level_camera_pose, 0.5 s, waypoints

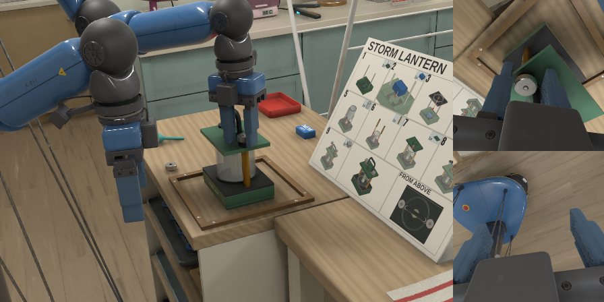R -165 378 721, 1 100 0, 10 0 -99, 94. L -4 395 959, 0 100 0, -86 0 51, 36. Base. Camera 539, -3 40 92, 100 8 0
R459595430501600500510500401094 L499599490500600500414500551036 B500500500

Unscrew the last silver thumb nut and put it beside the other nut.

R459595430500600500510500401094 L499599490500600500414500551014 B500501500
